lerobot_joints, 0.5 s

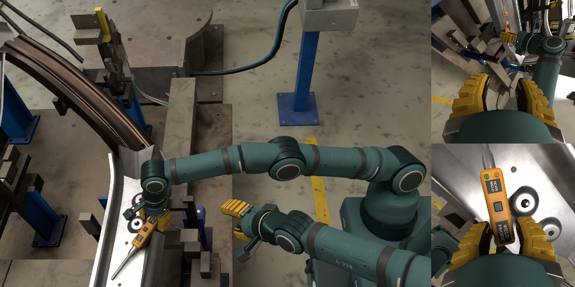R joints -15 68 -16 31 1 74 133, 768 -58 413, 17 14 -98, 82 -57 6, 42. L joints 3 8 27 120 -31 12 -91, 531 22 572, 65 -46 -61, 40 -48 78, 45. Torso joints 24. Camera 513 449 1434, 6 -61 -79, -100 -2 -6
{"right_j1.pos": -15.3, "right_j2.pos": 67.7, "right_j3.pos": -15.7, "right_j4.pos": 31.4, "right_j5.pos": 1.3, "right_j6.pos": 74.0, "right_j7.pos": 132.9, "right_grip.pos": 48, "left_j1.pos": 3.0, "left_j2.pos": 7.7, "left_j3.pos": 27.1, "left_j4.pos": 120.0, "left_j5.pos": -31.4, "left_j6.pos": 11.6, "left_j7.pos": -91.1, "left_grip.pos": 52, "t1.pos": 23.6}

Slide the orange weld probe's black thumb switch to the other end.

{"right_j1.pos": -16.1, "right_j2.pos": 64.9, "right_j3.pos": -15.7, "right_j4.pos": 31.1, "right_j5.pos": 1.4, "right_j6.pos": 77.0, "right_j7.pos": 133.0, "right_grip.pos": 46, "left_j1.pos": 3.0, "left_j2.pos": 7.6, "left_j3.pos": 27.1, "left_j4.pos": 120.1, "left_j5.pos": -31.4, "left_j6.pos": 11.6, "left_j7.pos": -91.2, "left_grip.pos": 50, "t1.pos": 23.6}
